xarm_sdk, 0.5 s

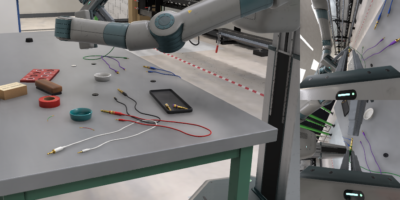R 547 -257 142, -51 57 -64, 60 -30 -75, 7. L 593 -188 149, -62 -77 -17, -8 27 -96, 20. Base. Camera 822 1342 387, -24 -92 -32, -97 25 1
right.set_servo_cartesian([547.0, -257.1, 141.9, -130.6, -10.9, 50.9])
right.set_gripper_position(49)
left.set_servo_cartesian([593.4, -188.0, 148.8, -99.9, -13.0, 143.4])
left.set_gripper_position(132)
base.move(0.0, 0.0, 0.0)

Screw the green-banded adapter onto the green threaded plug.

right.set_servo_cartesian([525.1, -277.5, 112.0, -157.2, -23.3, 86.2])
right.set_gripper_position(2)
left.set_servo_cartesian([641.7, -96.8, 142.3, -117.6, -39.8, 160.0])
base.move(0.0, -0.1, 0.0)
